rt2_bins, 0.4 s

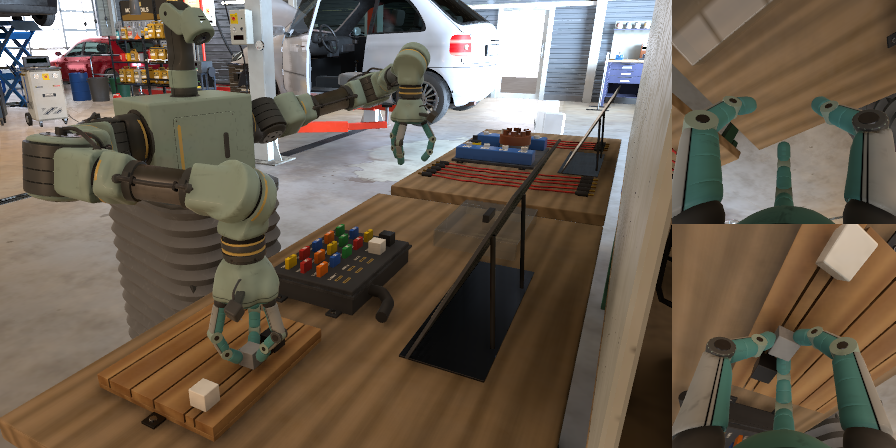R 603 -272 906, 0 0 -100, -97 -24 0, 24, tips 0 -18 144, 19 10 145, -18 10 145. L 360 441 1041, 0 0 -100, 24 -97 0, 71, tips 0 43 146, 37 -22 146, -37 -22 146. Base. Camera 1135 -645 1334, -65 68 -34, 72 69 -1

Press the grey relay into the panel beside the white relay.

0 127 130 157 128 128 128 211 128 129 127 127 127 126 129 128 126 128 128 128 128 128 128 127 128 128 128 128 128 128 128 128 128 128 128 128
